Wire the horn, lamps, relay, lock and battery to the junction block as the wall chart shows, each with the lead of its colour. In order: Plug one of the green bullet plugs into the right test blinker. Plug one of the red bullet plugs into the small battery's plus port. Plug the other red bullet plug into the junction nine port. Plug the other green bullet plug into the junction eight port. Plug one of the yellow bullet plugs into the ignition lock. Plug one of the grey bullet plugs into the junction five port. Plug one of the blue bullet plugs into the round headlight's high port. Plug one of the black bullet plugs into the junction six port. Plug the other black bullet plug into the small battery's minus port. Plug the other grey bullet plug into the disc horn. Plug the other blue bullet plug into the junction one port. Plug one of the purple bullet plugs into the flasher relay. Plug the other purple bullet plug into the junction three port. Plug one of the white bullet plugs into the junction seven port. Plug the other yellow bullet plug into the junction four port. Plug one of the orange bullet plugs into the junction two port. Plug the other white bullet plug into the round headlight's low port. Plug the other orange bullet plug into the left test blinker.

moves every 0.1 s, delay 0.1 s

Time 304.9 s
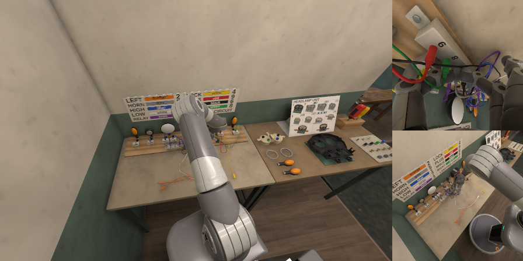C545 R502710429453585523459502409004t500484659i530595676m500511661r470594676e491583357

Rt500513492i500497501m500481488r500498501
Ri500498501
Rt500514491m500479486r500499501
Rt500516490i500501500m500477484r500501500
R500500500i500501499
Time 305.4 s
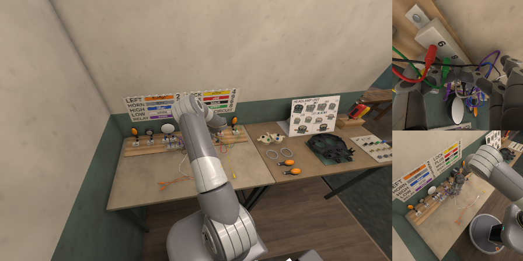C545 R502710429453585522459501409004t500484659i530593677m500511661r470593677e491583357

hold
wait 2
Rt500515490i500503499m500478485r500502499
Rt500509494i500512494m500487491r500512494
Rt500500498i500519490m500501497r500521488
Rt500496499i500526484m500507499r500523486
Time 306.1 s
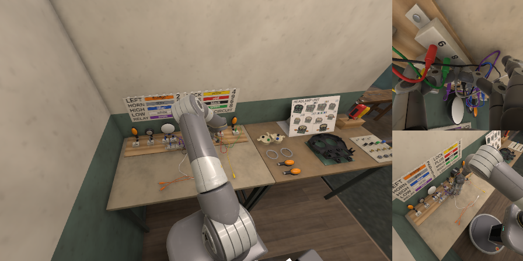C545 R502710429453585523459502409004t500484659i530597675m500511661r470597675e491583357

Rt500495499m500509499r500519487
R500499499t500495499i500513490r500512490
Rm500503500
Rt500499500r500504496
R501498500
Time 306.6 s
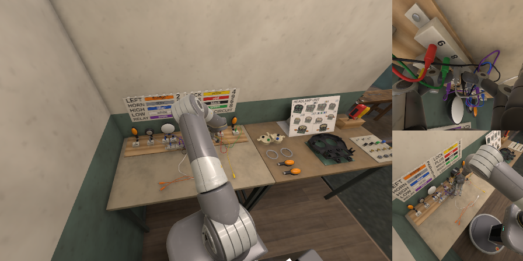C545 R502710429453585523459502409017t500479658i530624657m500519660r470621661e491583357

R502492499
R504484500
R506474502
R511469500496502497500r500505496
R520471492488506493500
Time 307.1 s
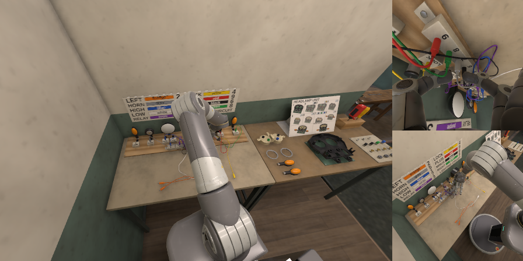C545 R504703429453585523459502409017t500479658i530625657m500519660r470621660e492578355

R527479481482509489500
R532493472479512486500r500501499
R534505466478514485500e485511500
R535511463478515486500e488516504
R536512463480516488500e494518508
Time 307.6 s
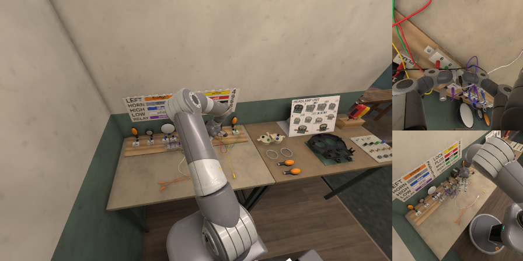C545 R519695417474596501441484421017t500479658i530625657m500519660r470625656e487575351

R537512462480516489500
R537513462479516489500
R536513464478515489500
R536513465476514489500
R534513466473513489500
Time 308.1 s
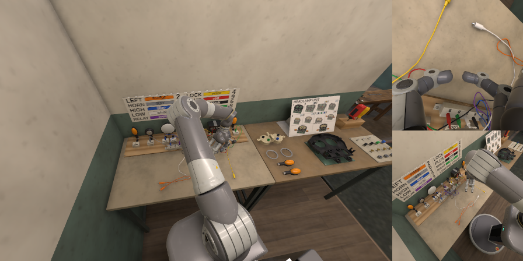C545 R540702396489594468416474452017t500479658i530625657m500519660r470625656e488586357

R532513468471511489500
R529514471471509489500
R526514473472508489500
R521514477475506490500
R515513482480504492500
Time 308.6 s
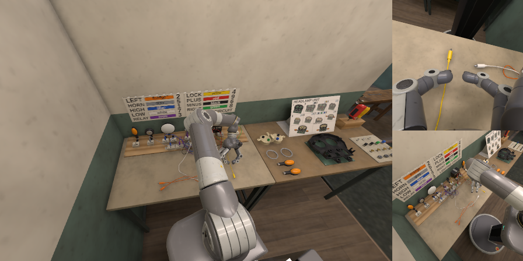C545 R557708377496567426404477484017t500479658i530625657m500519660r470625656e503609368

R508511487488502495500
R503508492494501497500
R501504496
R500502499499500500500
hold
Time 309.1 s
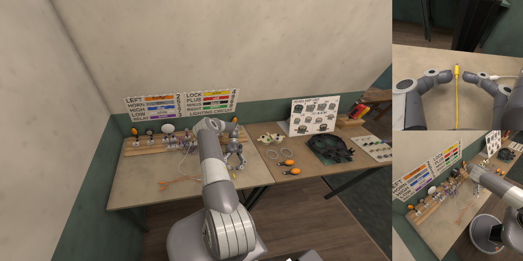C545 R562713371498550413402484493017t500479658i530625657m500519660r470625656e510621370

hold
R498503495
R497507490500499500500
R497511488
R498513489500499500500
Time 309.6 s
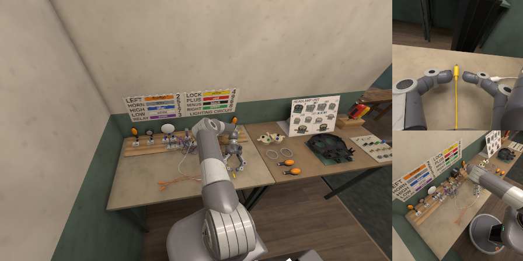C545 R561715369498549413402483493017t500479658i530625657m500519660r470625656e508622370

R500511493
R500508497
R500507499
R500505500t500504500m500496500
R499504500t500505500m500495500
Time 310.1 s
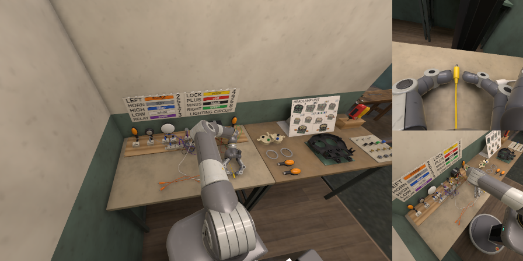C545 R561720365499549413402483492017t500479658i530625657m500519660r470625656e507626369

Rm500495500
R498503500t500504500m500495500
Rt500504500m500495500
Rt500504500m500495500
Rt500504500m500495500
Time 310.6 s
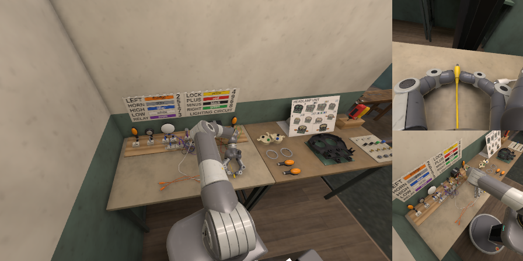C545 R561720366500549413402485492006t500483658i530625657m500512660r470625656e507626370

Rt500502498i500499501m500495497r500499501
Rt500508494i500496503m500486491r500495504
Rt500514490i500493506m500478484r500493506
Rt500516490i500492507m500476483r500493506
R498500500t500517490i500492506m500475483r500492506
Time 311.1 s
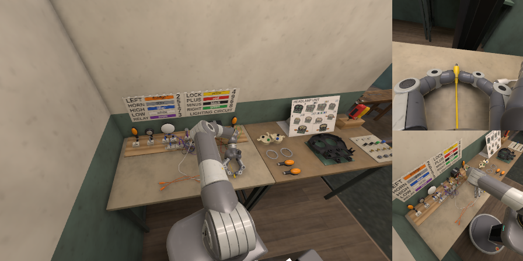C545 R561720366499549413402484492005t500483658i530621660m500511661r470623659e507626370

R498496500500499501500i500492506r500492506
R499490500i500492506r500492506
R500484500i500492505m500475482r500492505
R501481500t500514491i500492505m500479486r500492505
R500480500t500510494m500484490r500492505
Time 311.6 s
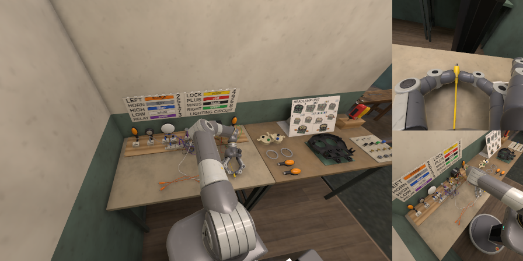C545 R560716365500550413402483491004t500484659i530610669m500511661r470613666e505623369

R500485500t500508495i500494504m500487492r500492505
R500490500r500492505
Ri500497502r500492504
Ri500502499r500492504
hold
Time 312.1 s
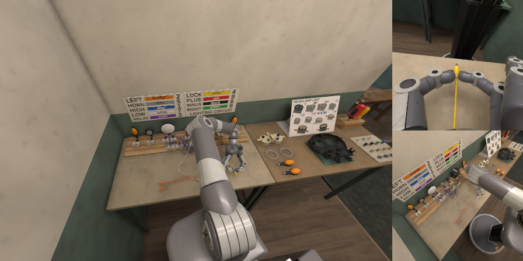C545 R560709365500550413402483491004t500484659i530601674m500511661r470601674e504617369

hold
R496492500502500502500i500504497r500498501
R491484500506499506500
R480475501511498510500i500503498m500486491
R470469502515496514500i500498501
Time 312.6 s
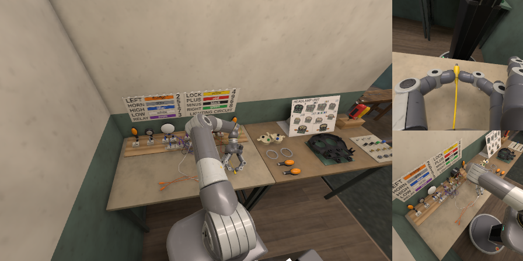C545 R558706365498553415403479489004t500484659i530606672m500511661r470595676e501613368

R463468506518495516500t500511494i500496502m500483490
R459470509520494517500t500512493i500497502m500481488
R457475514522493517500t500514492i500497502m500479486
R455480519522493517500t500515490i500497501m500477484
R454486524522492516500t500517489i500499500m500475482
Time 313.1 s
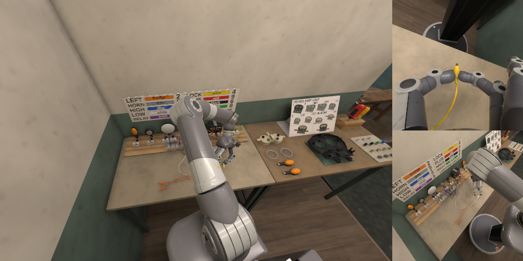C545 R538691370486578439415459468004t500484659i530604673m500511661r470595676e489582355

R454492529523491515500i500499500
R454497532523491514500i500497501e491478479
R455500534523491512500
R457504537522492511500i500496502
R459506540521492510500i500496502
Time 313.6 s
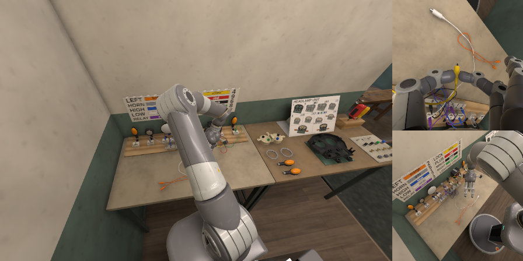C545 R512687387471592472435460436004t500484659i530599675m500511661r470595676e483566342

R461509542521493508500
R461511542520493507500
R462513543520493506500e492511505
R465516543519494506500e491515507
R470518538517495505500
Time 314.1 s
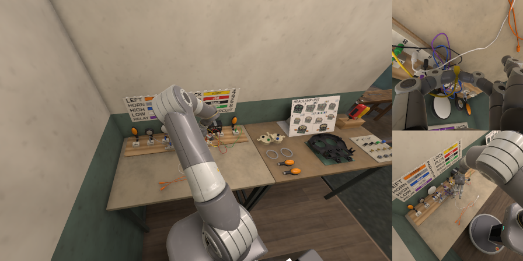C545 R489692411459591502451480415004t500484659i530595676m500511661r470595676e480567342

R476519530515496504500
R485517519511497502500
R493514510506499501500
R498508504503500501500
Rt500516490i500499500m500476484r500499500
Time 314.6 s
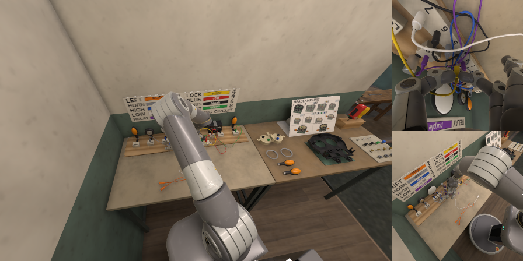C545 R477701426453586519459498409004t500484659i530595676m500511661r470595676e478575346

Rt500513492i500497501m500481488r500497501
Rt500509494i500496501m500486492r500496501
Ri500499500r500499501
R501501500502498502500r500501500
R502503500504495504500i500502499
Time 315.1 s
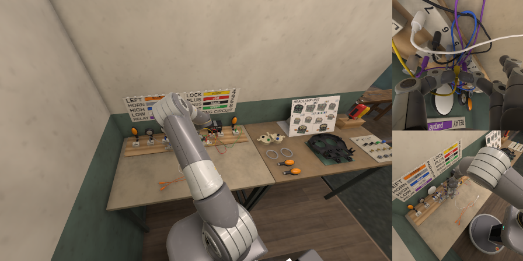C545 R477702426452586520459499409004t500484659i530592677m500511661r470592677e478575347

R502504500504494504500
R502504501504494504500t500511494i500502499m500484491r500501499
R501505501503496503500t500512493m500481489
R503507501t500514492m500479487
R502508502t500515490m500477485
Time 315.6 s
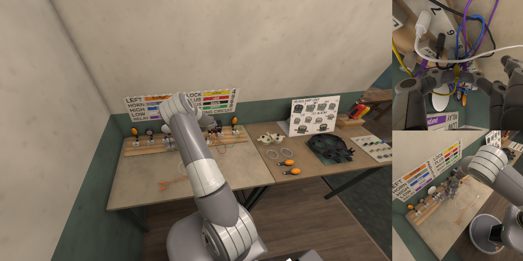C545 R478704426445581521468503405004t500484659i530594676m500511661r470593677e483577350

R502508502t500517489m500475483r500501500
R502507501t500518488m500474481
R501505499
R498503497
R494502494
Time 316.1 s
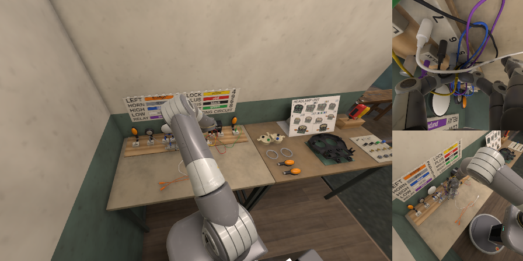C545 R479707427445581521468503405004t500484659i530594676m500511661r470595676e483580352

R494501494
R497501496
R498501498
R499501499
hold
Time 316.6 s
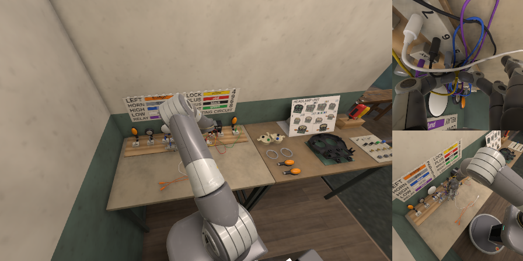C545 R477707425445581521468503405004t500484659i530594676m500511661r470595676e482579351

R501500500
R502500501
R502500501
hold
hold
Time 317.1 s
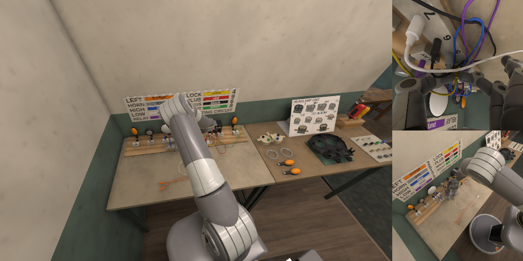C545 R477707425445581521468503405004t500484660i530594676m500511661r470595676e482579351

R500501500
R500503500
R500503500
R500503500
hold
R501503500
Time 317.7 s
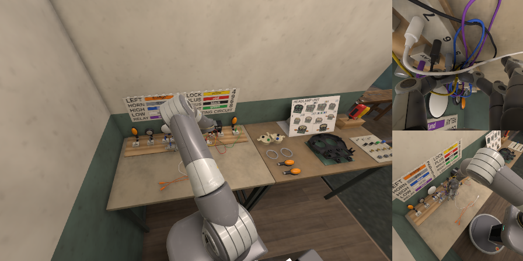C545 R477708426445581521468503405004t500484660i530594676m500511661r470595676e482580352

R500504500
R500505500
R500507500
R500508499
R500509499
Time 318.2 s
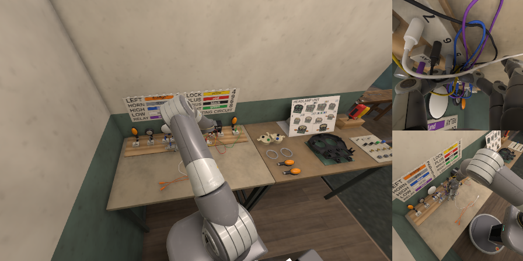C545 R477709426445581521468503405004t500484660i530594676m500511660r470595676e483581352

R500510499
R500510499
R500509499
R500508499
hold
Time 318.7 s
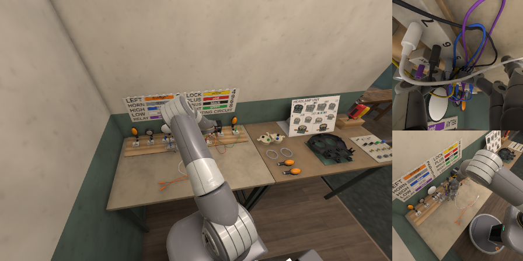C545 R477710426445581521468503405004t500483660i530594676m500510659r470595676e483582353

R500503499
R500499499
R500498499
hold
hold
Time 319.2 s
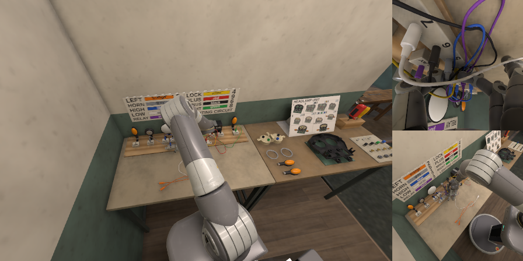C545 R477710425445581521468503405003t500483660i530594676m500510660r470595676e483581352

Rt500518488i500502499m500476485r500501499
Rt500511492i500511495m500486491r500512494
Rt500501497i500519490m500501498r500517491
R500499500t500496499i500523486m500509500r500522486
Rt500495498i500519487m500510500r500517488
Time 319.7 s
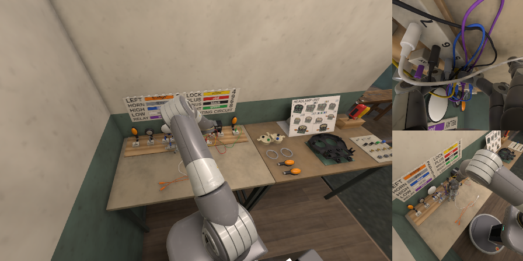C545 R477710425445581521468503405004t500483659i530607670m500511659r470607670e483581352

Ri500514489r500514489
Rt500497498m500503501
Rt500498498
R500499500499500498500i500501499
R500497500497500492500r500501499
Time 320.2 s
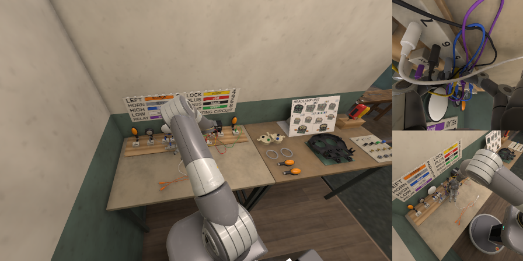C545 R477710425446581521468502405017t500478657i530625657m500519660r470624658e483581352

R499495501495501487500e474500486
R498494500494501485500
R498494500494500485500t500501501
R499495501494500485500
R499495501494500485500
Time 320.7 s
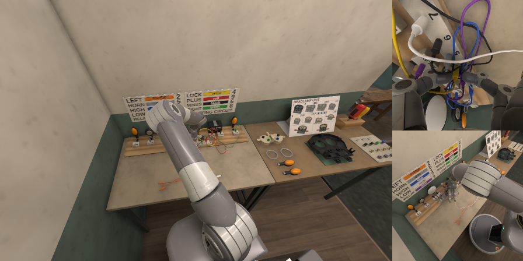C545 R477708425467594512468501405018t500478657i530625657m500519660r470624657e471582346

R498495501495500485500t500501501
R498496501496500487500
R498498501498500493500t500501500
R500500500499500498500
hold
